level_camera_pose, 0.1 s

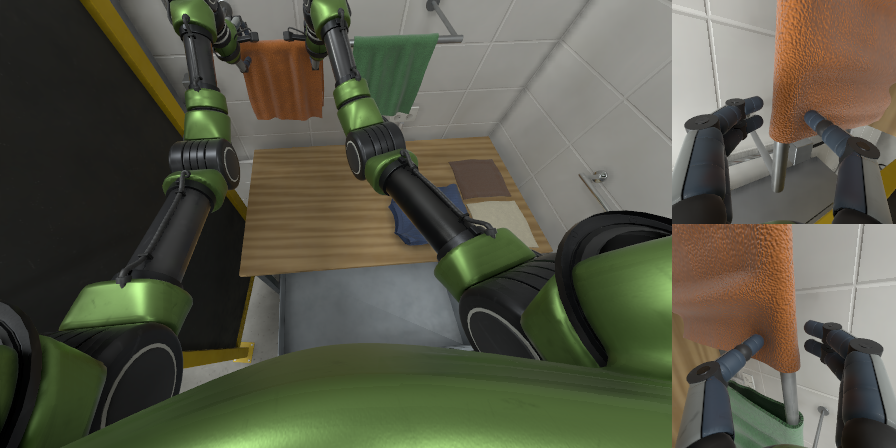R -73 345 790, -21 47 86, -3 -88 48, 44, tips 0 -31 145, 12 30 146, -12 30 146. L -268 343 773, 7 47 88, 4 88 -48, 45, tips 0 32 146, 12 -31 147, -12 -31 146. Base. Head -8 62. Camera 1749, 0 89 46, 100 0 0
R482586447479547586497412548044t500500500i500500500m500500500 L433586443507547588504588452045t500500500i500500500m500500500 B500500500 E500500

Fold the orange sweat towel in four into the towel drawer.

R482587448479548585497413548045 L433586444507548587504587451045
